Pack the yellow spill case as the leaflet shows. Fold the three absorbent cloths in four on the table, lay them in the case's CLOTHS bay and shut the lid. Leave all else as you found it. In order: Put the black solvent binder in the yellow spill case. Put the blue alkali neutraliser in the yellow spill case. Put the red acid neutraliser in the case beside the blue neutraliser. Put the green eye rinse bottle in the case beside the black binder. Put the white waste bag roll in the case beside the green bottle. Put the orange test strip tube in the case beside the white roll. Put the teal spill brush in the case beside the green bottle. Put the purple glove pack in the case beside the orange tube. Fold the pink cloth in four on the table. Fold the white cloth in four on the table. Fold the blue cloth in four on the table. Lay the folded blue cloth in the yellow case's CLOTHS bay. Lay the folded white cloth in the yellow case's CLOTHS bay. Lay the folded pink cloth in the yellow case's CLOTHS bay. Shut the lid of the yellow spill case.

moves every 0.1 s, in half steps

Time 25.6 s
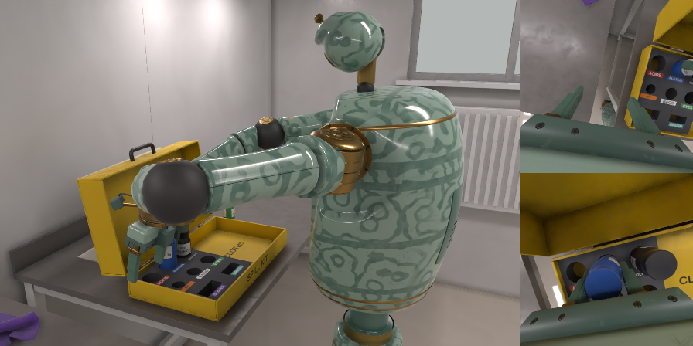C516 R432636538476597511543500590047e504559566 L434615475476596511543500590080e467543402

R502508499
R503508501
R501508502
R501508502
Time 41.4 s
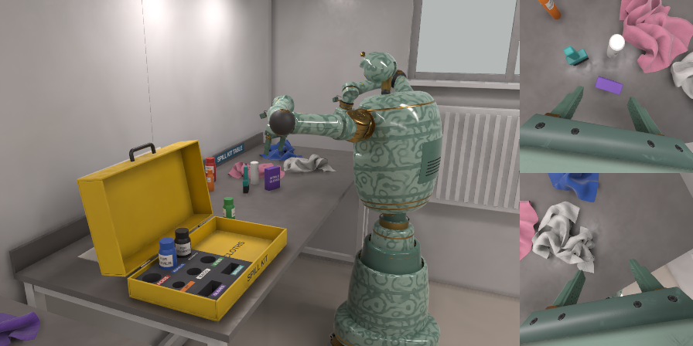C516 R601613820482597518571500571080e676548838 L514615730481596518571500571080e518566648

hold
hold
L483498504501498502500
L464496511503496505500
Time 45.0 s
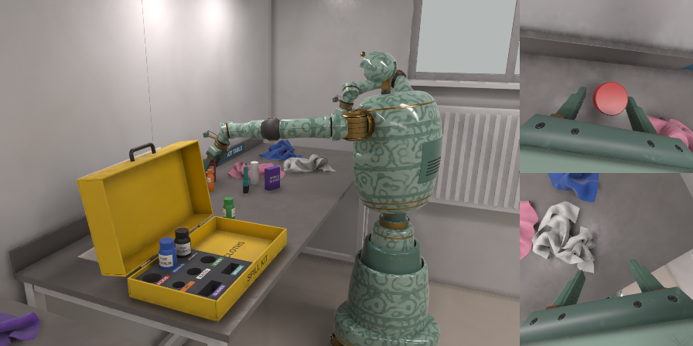C516 R601613820482597518571500571080e676548838 L441643763458587528555500584071e512582695

hold
L500502500
hold
hold
L500498500500500500460
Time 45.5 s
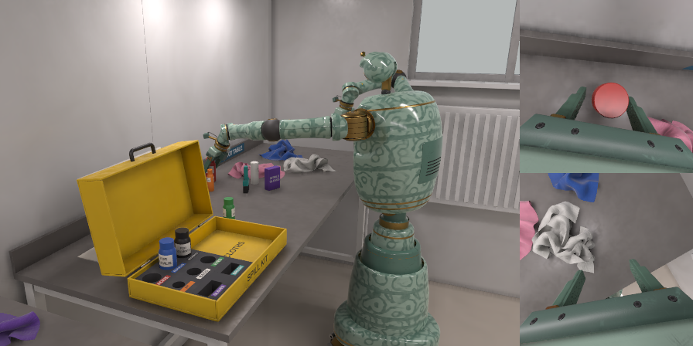C516 R601613820482597518571500571080e676548838 L441644764458586527555501583071e512583696

hold
L502498499
hold
hold
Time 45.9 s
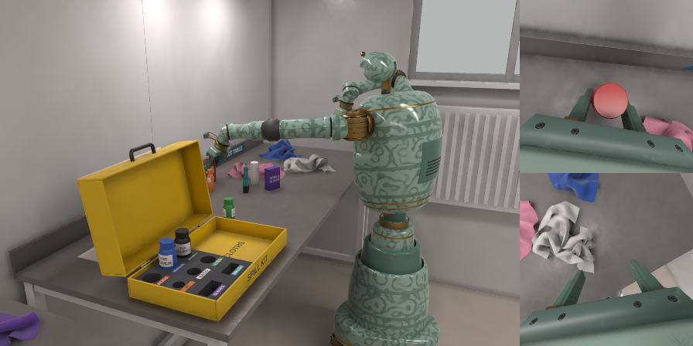C516 R601613820482597518571500571080e676548838 L441644764458586527555501583047e512583696

hold
L502482499
L505462497
L507442496e495464482
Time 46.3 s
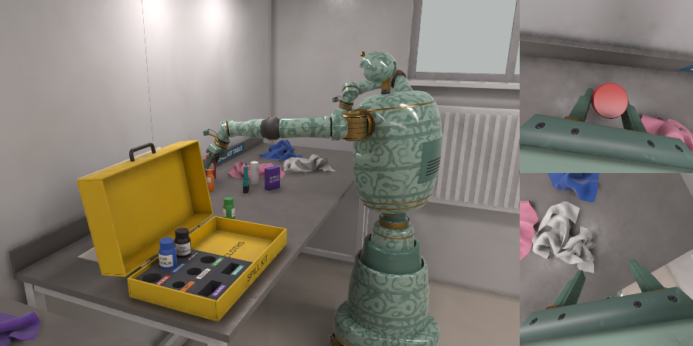C516 R600613820482597518571500571080e676548838 L441639763458586527555501583047e511581694

L510432493
L515428490
L520428487
L527432480
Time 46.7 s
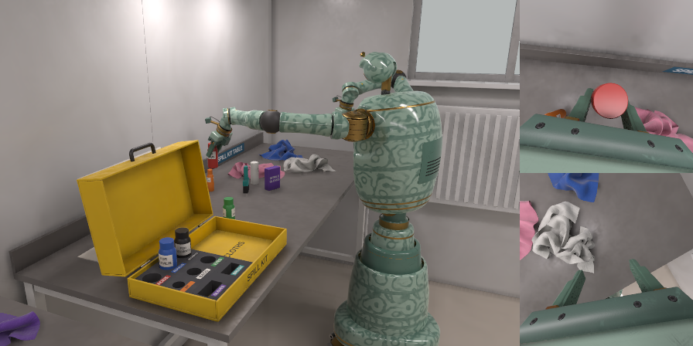C516 R601613820482597518571500571080e676548838 L444624761457586527555501584047e510573688

L536438474
L544442469
L547446466
L553452468
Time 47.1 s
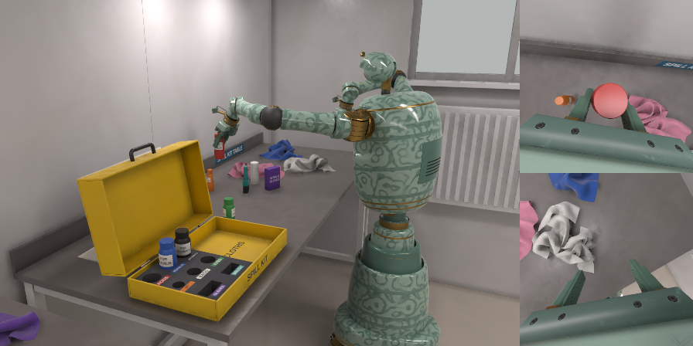C516 R601613820482597518571500571080e676548838 L454612754457586528555501584047e511567676

L557460474e509476451
L561472484501504497500
L569480493501506497500
L574492499499506498500
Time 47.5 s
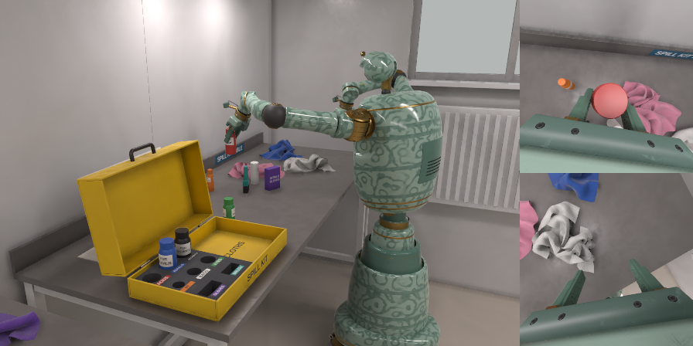C516 R601613820482597518571500571080e676548838 L467607751458586529557500582047e512564667

L577500504500506500500
L579502508500508500500
L582502508499508498500
L582504508499508498500
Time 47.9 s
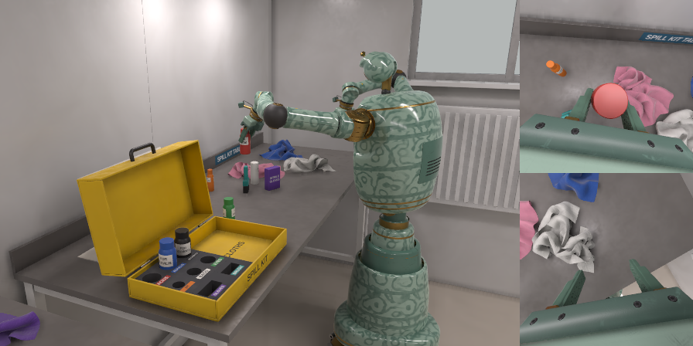C516 R601613820482597518571500571080e676548838 L484607753460586531561500579047e513563664

L582504508500508500500
L580502509502506499500
L582502508499506498500
L582504508499508498500e502480511
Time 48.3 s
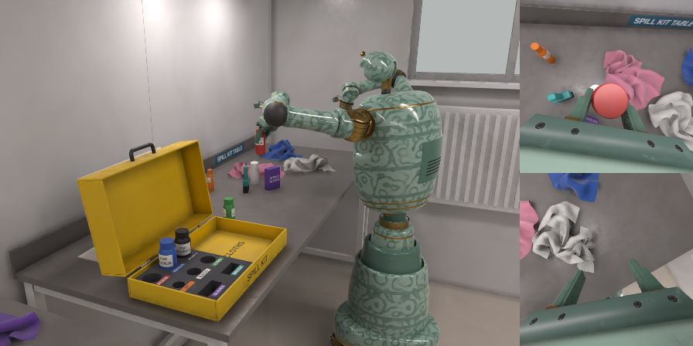C516 R601613820482597518571500571080e676548838 L502608754462586533565500576047e513562664

L579504508499508498500e501482516
L579502508500508500500e499486517
L579502508500506500500
L571502506499506498500
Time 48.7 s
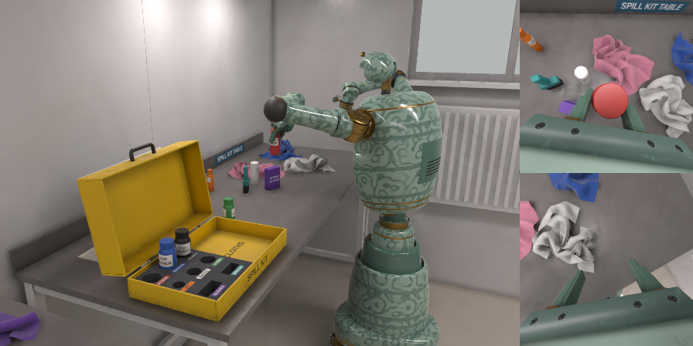C516 R601613820482597518571500571080e676548838 L518609756464586535569500572047e513558668

L559502506499506498500
L544500505502504499500
L531498503
L517498501500502500500
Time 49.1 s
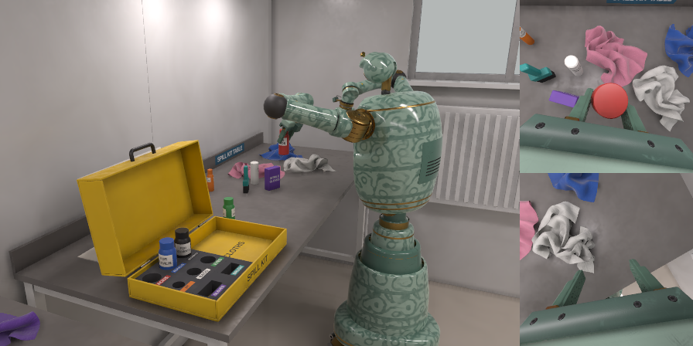C516 R601613820482597518571500571080e676548838 L527609757465587536571499571047e513555672

hold
hold
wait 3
L503498501
hold
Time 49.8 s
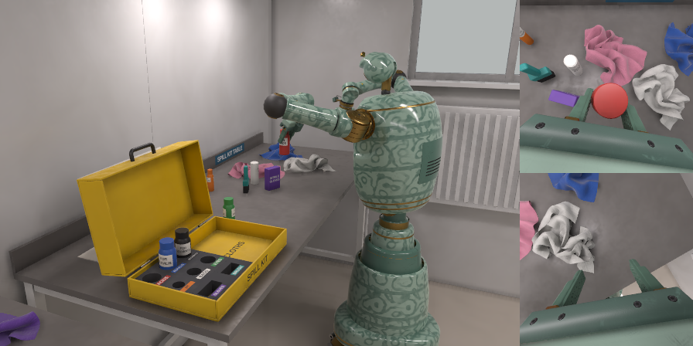C516 R601613820482597518571500571080e676548838 L527609757465587536571500570047e513555673

hold
L500498500
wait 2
B499503502
B496509507
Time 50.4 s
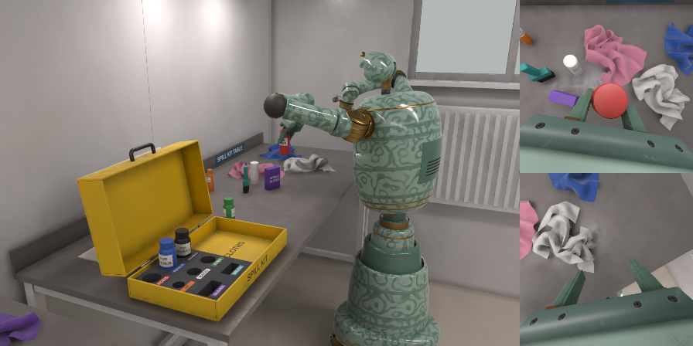C516 R600613820482597518571500571080e676548838 L527609757465587535571500570047e513555672

B493516513
B490523518
B487529522
B485534526
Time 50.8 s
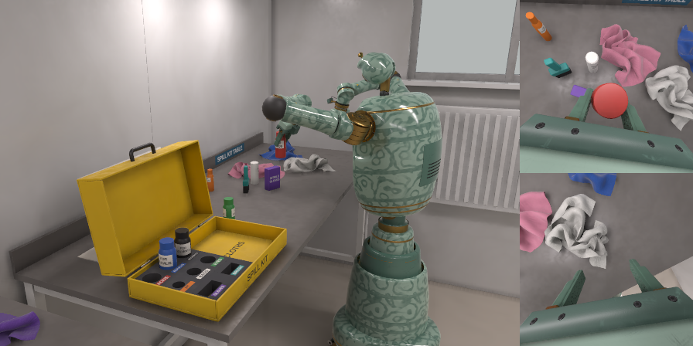C516 R591613808481597517567500574080e665548830 L521609741463587534567500574047e512555656

B482539530
B480542533
B479545536
B479547537
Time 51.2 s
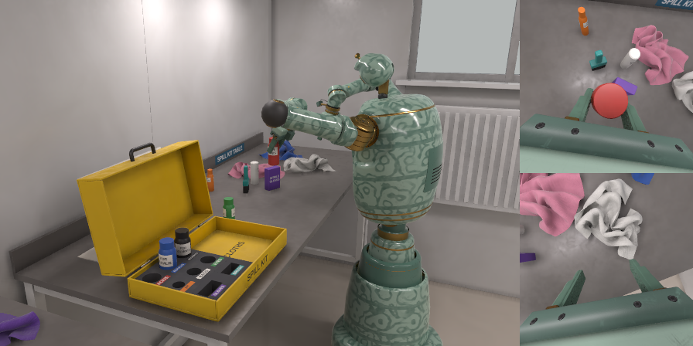C516 R575613783479597515559500581080e647548813 L512609710460587530560500580047e511555625

B479547536
B478546536
B479545535
B481543533
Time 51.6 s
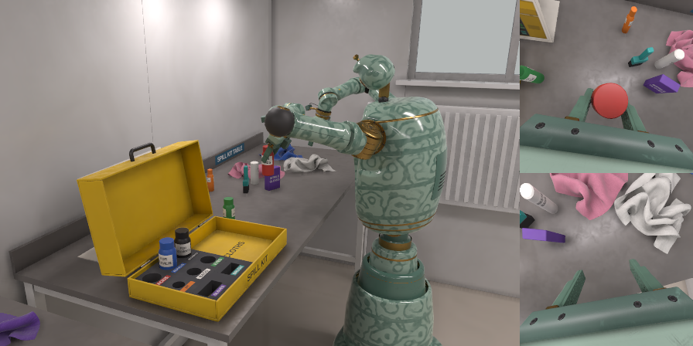C516 R560613754478597513550500586080e628548792 L505609675457587526551500586047e514555590

B482539531
B484535528
B487530523
L502498501 B490523518
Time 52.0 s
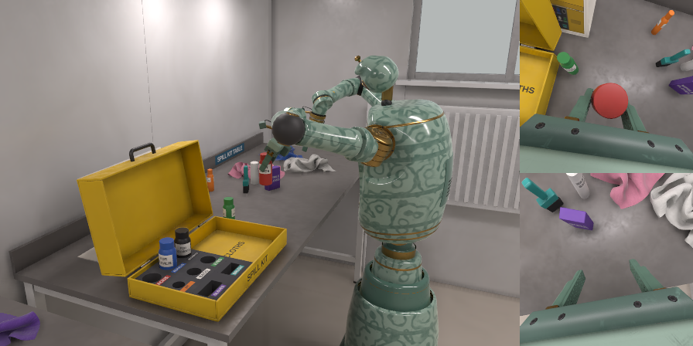C516 R551612731477597511543500590080e616548774 L503609647455587522543499590047e518555563

B492516513
B495510508
B498505503
B500504500
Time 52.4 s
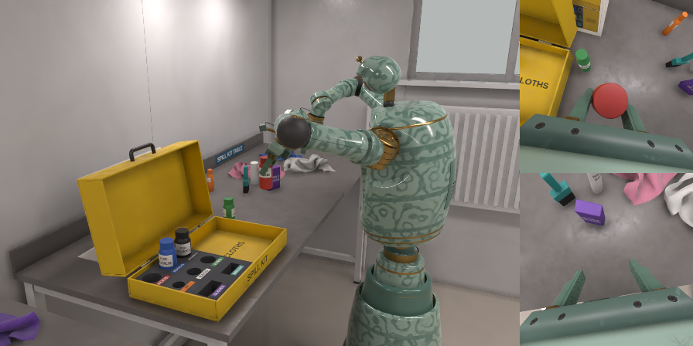C516 R548612723477597511540500592080e612548768 L503609638454587521541500591047e520555555

B500509499
B500514499
B500519500
B500525500
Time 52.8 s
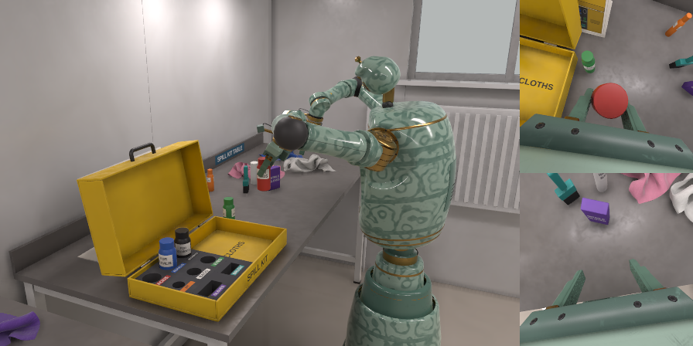C516 R546613718476597510540500591080e610548763 L500609633454587521541500591047e518555550

B500531499
B500535499
B500540500
B500544500
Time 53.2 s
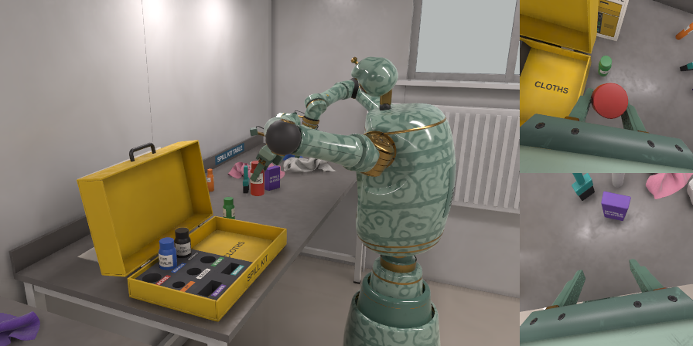C516 R540613705477597510541500591080e604548749 L494609620455587521541500591047e511555536

B500548499
B499551499
B499554499
B500556499
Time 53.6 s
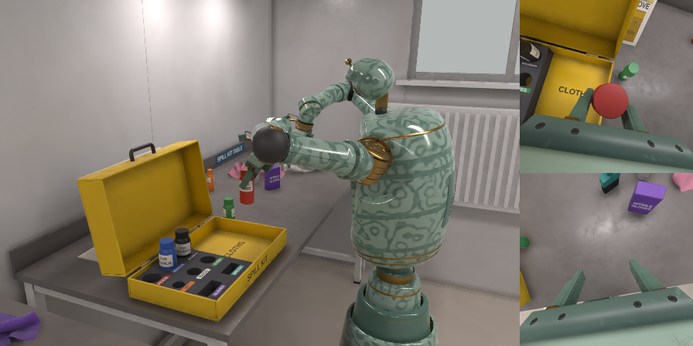C516 R532613685477597510541500591080e596548729 L485609600455587521541500591047e502555516

B500559499
B499561500
B499562499
B500561499
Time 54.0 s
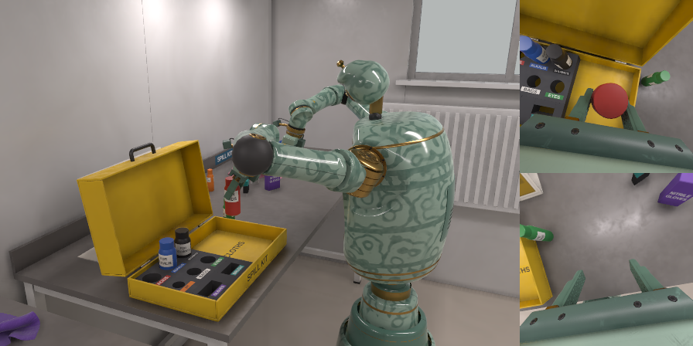C516 R521613661477597511541500591080e585548705 L475610576455587521542500591047e492555493

B500563499
B499562499
B499561499
B500558500
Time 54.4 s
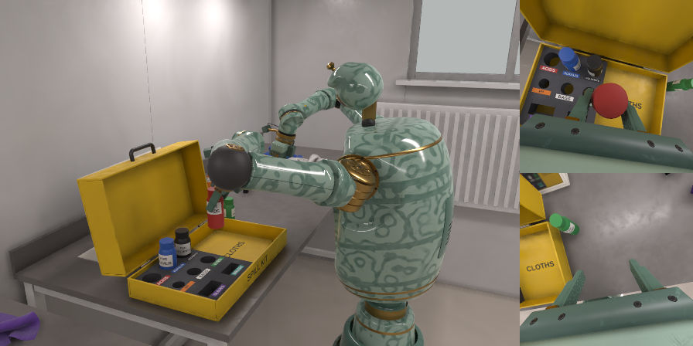C516 R510613637477597511541500591080e575548681 L464610552455587521542500591047e481555469

B500556500
B499555499
B499552499
B500547500
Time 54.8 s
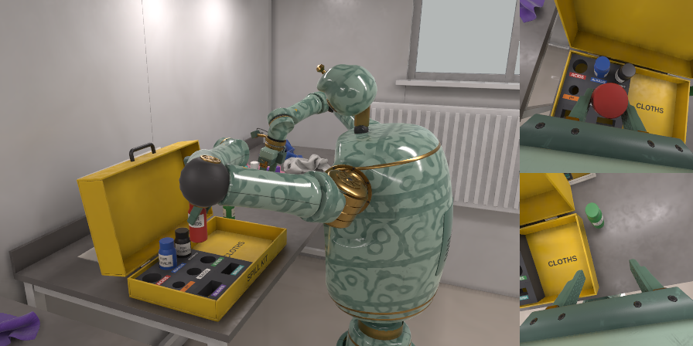C516 R501613615477597511541500591080e565548659 L454610531455587521542499591047e471555447

B500544499
B500540499
B500535500
B499529500
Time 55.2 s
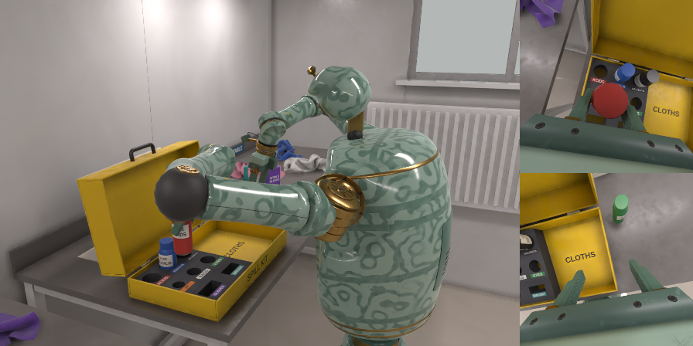C516 R494613599477597511542500591080e558548643 L447610515455587521542499591047e463555432

B499525499
B500520499
B500514500
B500508501
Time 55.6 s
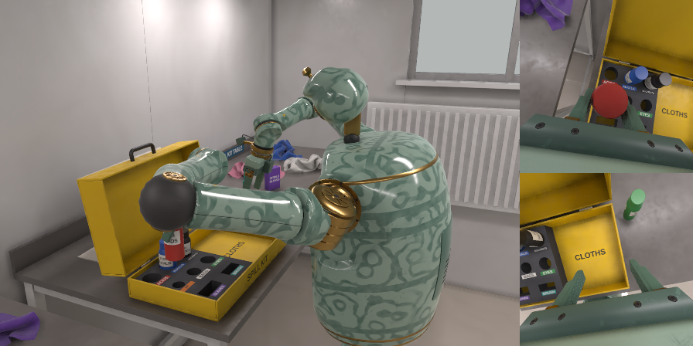C516 R490613592477597511542500591080e555548635 L443610507455587522542499591047e460555424

hold
hold
hold
hold
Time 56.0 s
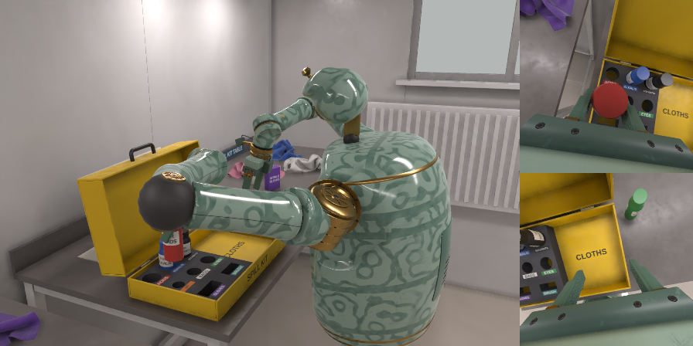C516 R490613591477597511542500591080e554548635 L443609507455587521542500591047e459555423

R497502513500500502497 L495504503
R495508532503500503500 L488510511
R492512547504500507500 L480516521
R488514556504500509494 L475520524
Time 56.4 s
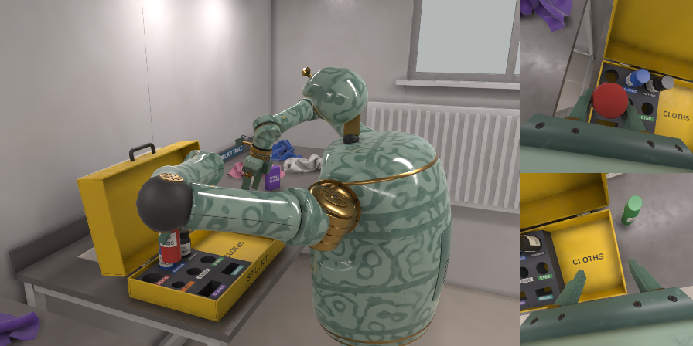C516 R489614597474596512541500591077e558550637 L440612509455587521542500591047e458556425

R486516565504502509500 L473522525
R485516569504502509496 L471524525
R486516571504500509500 L471524527
R485516569505500511497 L471524527
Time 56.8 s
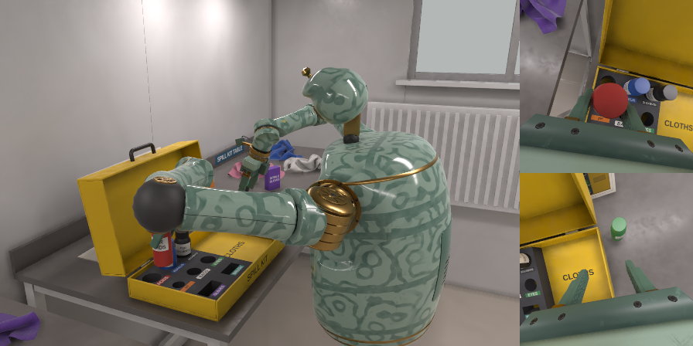C516 R485618612468594515542500591067e565555640 L434617515455587521542500591047e455560431

R484518565505502511500 L471526525
R483518559506502509500 L471530525
R481518543503500505500 L473532518
R480518527 L478534511
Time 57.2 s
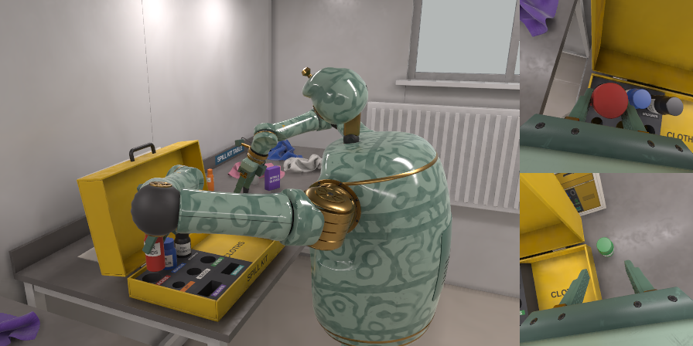C516 R481623624462591517542500591064e568560642 L428624520455587521542500591047e452564437

R483514514 L485530506
R487510505 L491522504
R492504502 L497510503
R498502500
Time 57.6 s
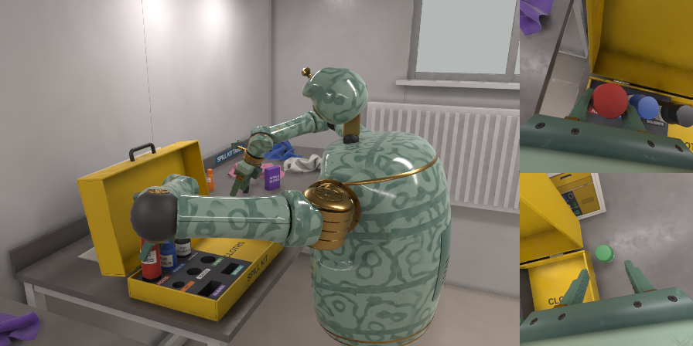C516 R478625626462591517542500591064e566561642 L425630521455587521542500591047e451567438

hold
hold
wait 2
L500498498
R501498498
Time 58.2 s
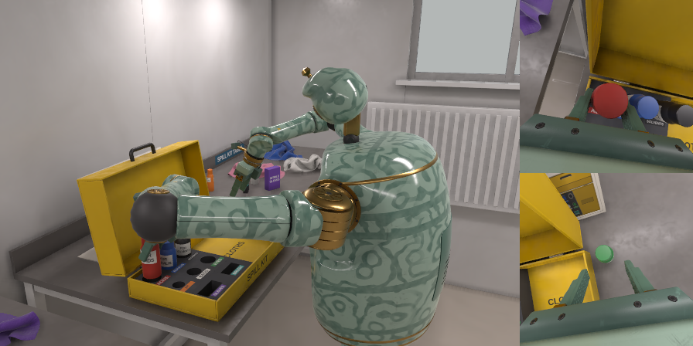C516 R478625626462591517542500591064e566561642 L425630521455587521542500591047e451567438

L501498498
hold
hold
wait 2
L500500502
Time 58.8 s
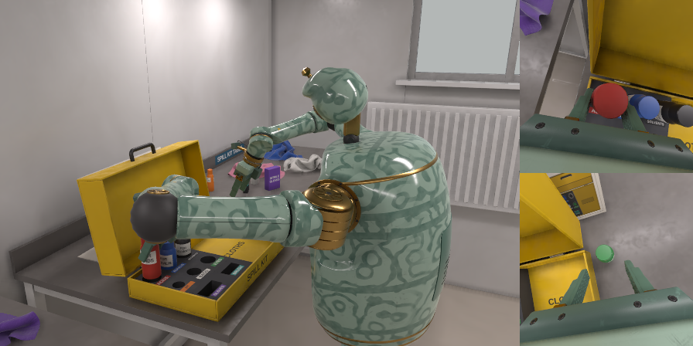C516 R478625626462591517542500591064e566561642 L425630521455587522542499591047e451567438

L500504502
L500508502
L500508500
L501508498
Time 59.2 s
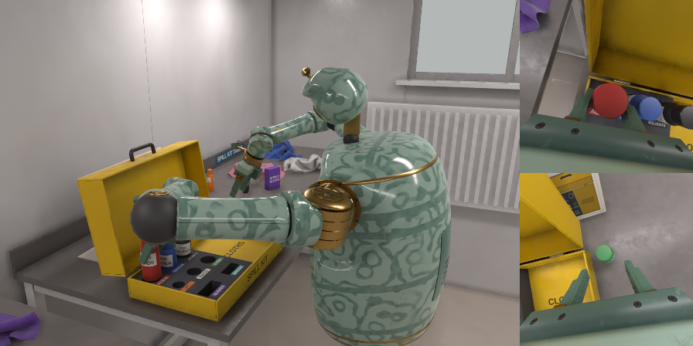C516 R478625626462591517542500591064e566561642 L425632522455587522542499591047e451568439

L501508498
L502508500
L500508500
L500508500
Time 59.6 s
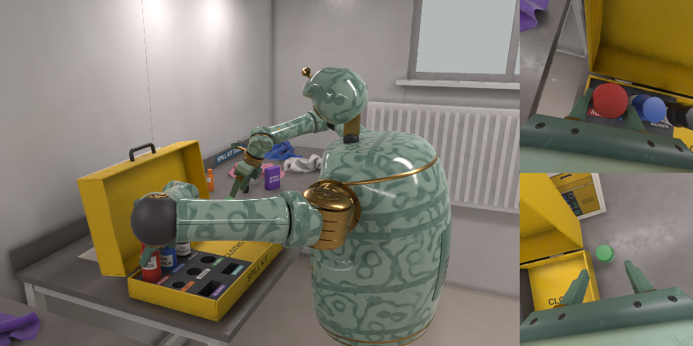C516 R478625626462591517542500591064e566561642 L425634522455587521542500591047e451570439

L502508500
L502508500
L502508500
L500508498
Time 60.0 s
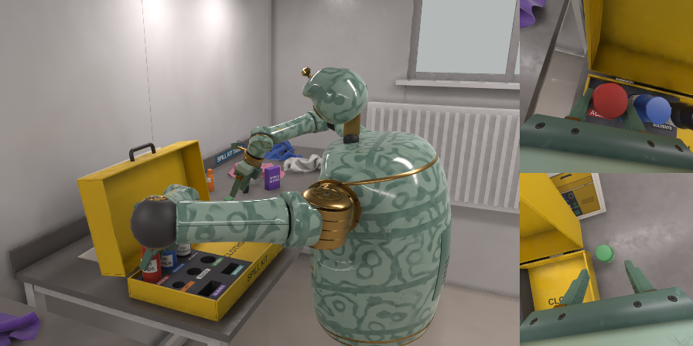C516 R478625626462591517542500591064e566561642 L425636522455587522542499591047e451571439

L500508498
L502508500
L502508500
L502508500
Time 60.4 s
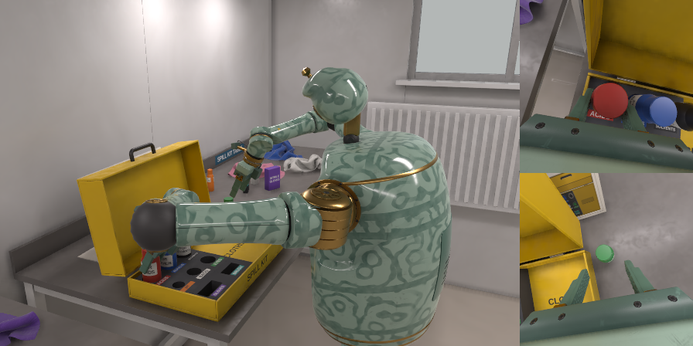C516 R478625626462591517542500591064e566561642 L425638522455587522542499591047e451572439

L500508500
L502508500
L502508500
L502508500
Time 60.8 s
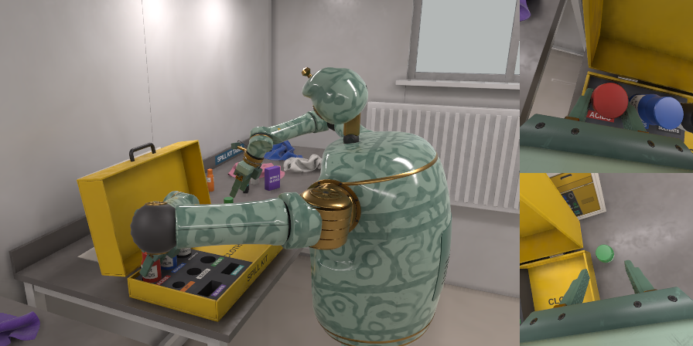C516 R478625626462591517542500591064e566561642 L425641522455587522542499591047e451574440

L501508498
L501508498
L502508500
L500498500
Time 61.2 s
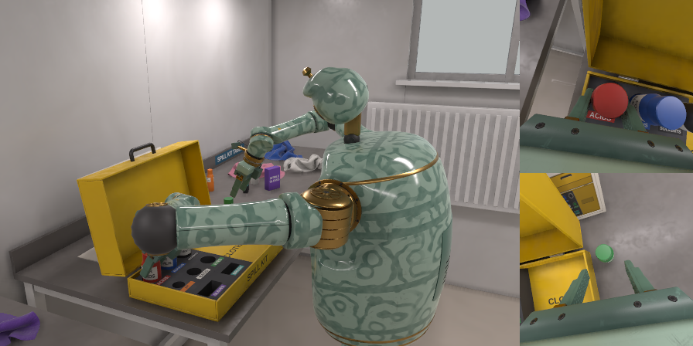C516 R478625626462591517542500591064e566561642 L425641522454586522542500591047e451574440

hold
hold
hold
hold
hold
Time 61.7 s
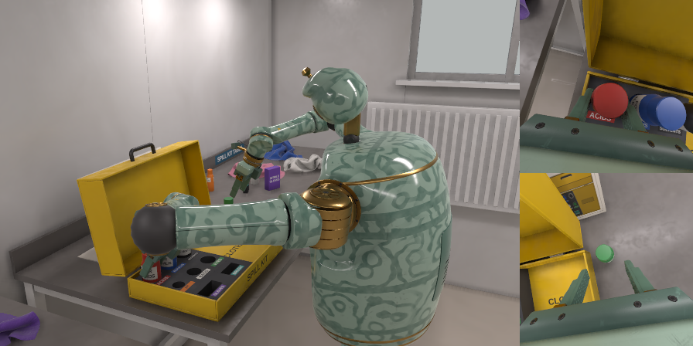C516 R478625626462591517542500591064e566561642 L425641522455587522542499591047e451574440

L501500498500500500511
hold
hold
L500498500
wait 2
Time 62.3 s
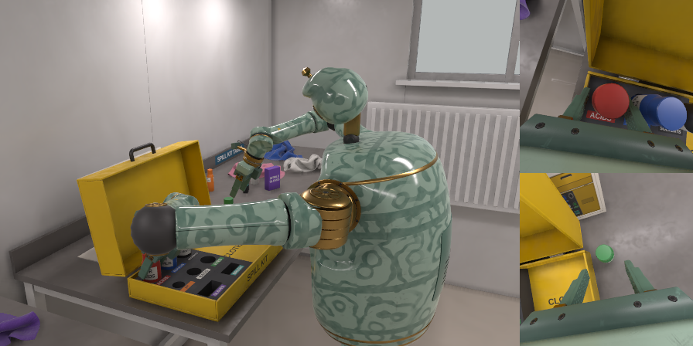C516 R478625626462591517542500591064e566561642 L425641521455587522542499591058e451574439

R498508500 L506490499
R493518504 L511482495
R489528505 L515474493
R485536506500500500497 L517468492
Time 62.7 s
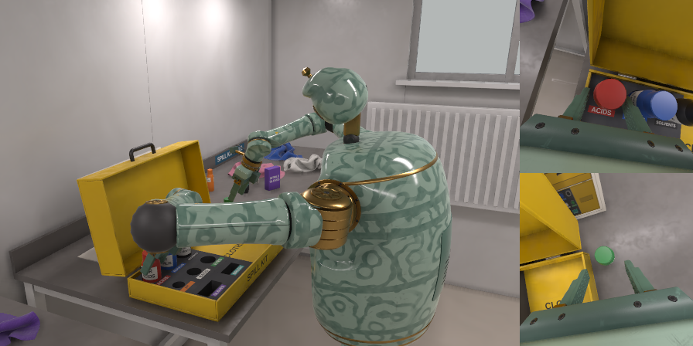C516 R476630627462591517542500591063e564562642 L427637520455587522542499591058e451572438

R483540506 L519464492
R483540506 L521462491
R483540508 L521462491
R483540508500500502500 L521462491
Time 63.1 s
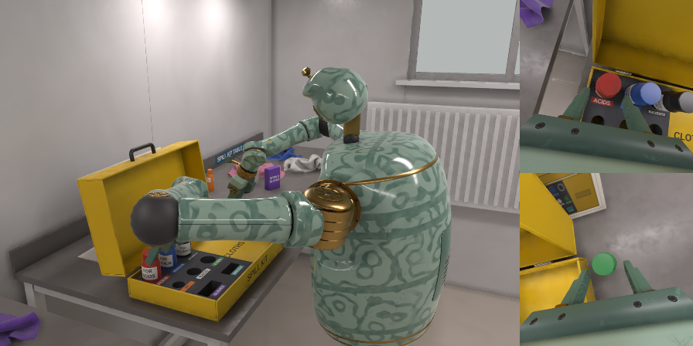C516 R472639629462591517542500591061e559566641 L431629518455586522542499591058e452568436

R485538506 L519466492
R487530505 L515472493
R491522504 L511478493
R495514503 L509484496
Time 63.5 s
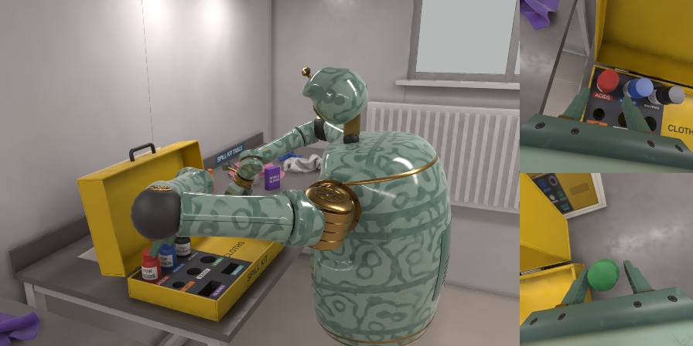C516 R470646630462591518542500591061e555570641 L434623517455587522542499591058e453564434

R498506500 L506492499
R500502500
hold
hold
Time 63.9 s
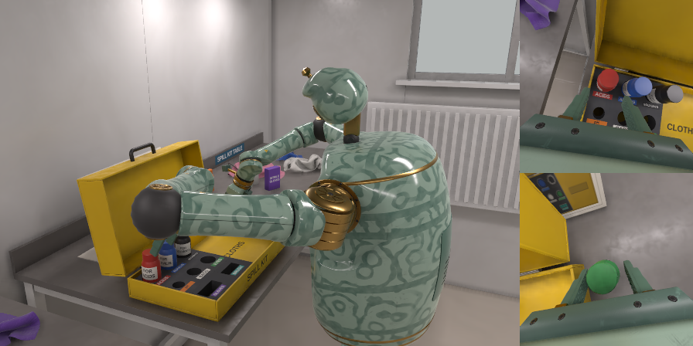C516 R469646630462591518542500591061e555570640 L434623517455587521542500591058e453564434

R502498500500500500464
hold
hold
hold
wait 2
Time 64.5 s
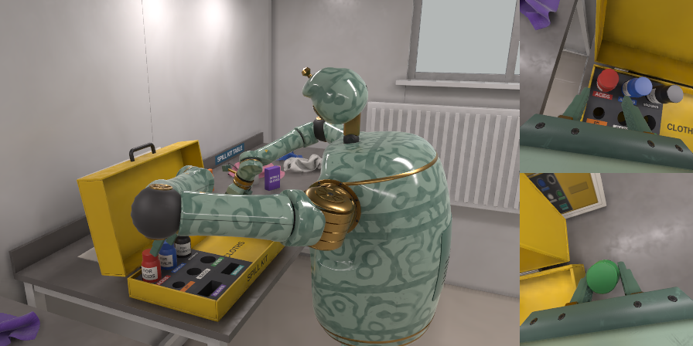C516 R470646630462591518542500591041e555570640 L434623517455587521542500591058e453564434

R503484497 L504494483
R509466496 L508488465500500500505
R515450493 L515482447
R518440490 L518478436498500500504
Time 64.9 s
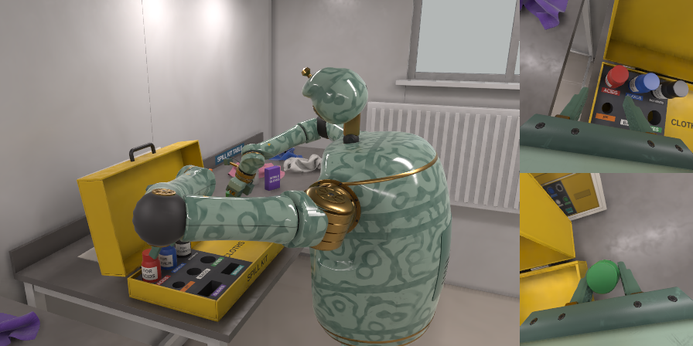C516 R472639629462591518542500591041e558567641 L436620508455587521542500591068e456563426

R520434489 L519476432
R520434487 L517478430
R513442476 L515480439
R506452464 L513484450
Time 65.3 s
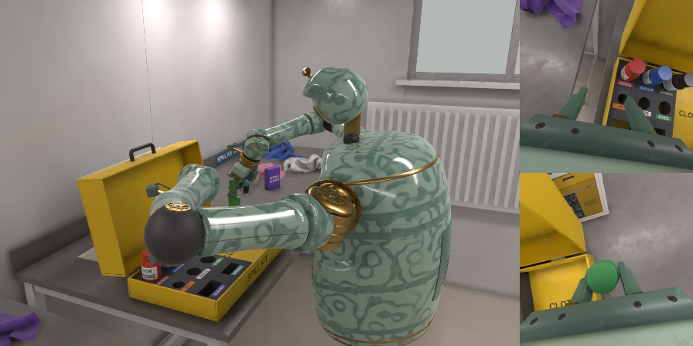C516 R475626625462591518542500591041e562562641 L440615495455587521542500591068e464564412

R498470449 L509490467
R491484436 L506494480500502500503
R487492425
R486496421e448478477
